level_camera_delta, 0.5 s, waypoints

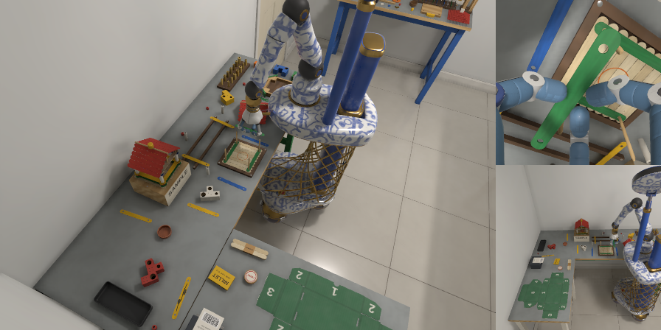R 48 1069 993, 0 100 -1, -42 0 -91, 18, tips 0 -20 133, 13 9 132, -13 9 132. Base. Camera 1183, 2 80 60, 100 -3 0

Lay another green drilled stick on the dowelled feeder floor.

R492508480500500500486t500503498i499498499m501497499 B500500500
